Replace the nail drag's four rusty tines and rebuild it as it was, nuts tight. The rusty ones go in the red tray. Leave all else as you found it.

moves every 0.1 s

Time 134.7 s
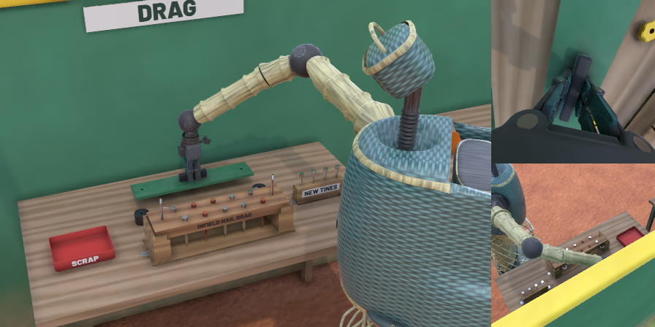C531 R448821769500600500537500407017e550702762

R500528498
R500517497
R501513497500500500526
hold
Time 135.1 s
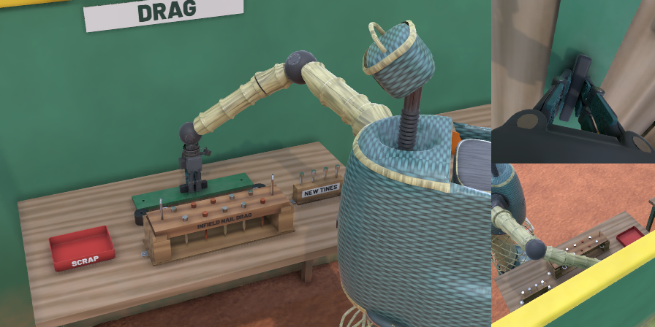C531 R448832769500600500537500407018e546707761

R500501499
hold
hold
hold
hold
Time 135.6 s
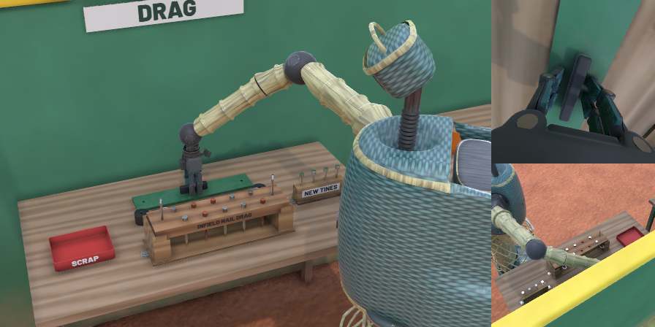C531 R448832769500600500537500407044e546707761

R500492500500497500500
R500482500500494500500e509495504
R500467499500489500500
R501454499500483500500
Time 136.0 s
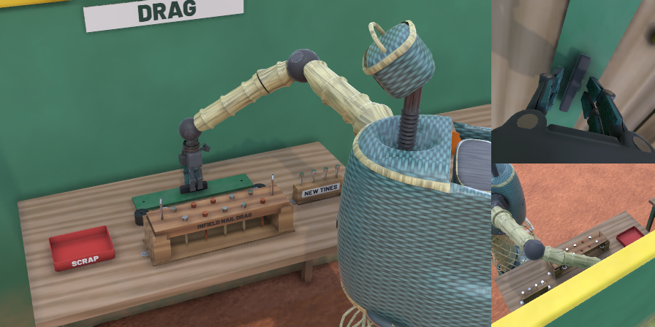C531 R448825769500600500546500411044e550704762

R500443499500479500500e517477504
R500439499500477500500e519478504
R501438497500476500500e519477503
R503440492500475500500e518478502
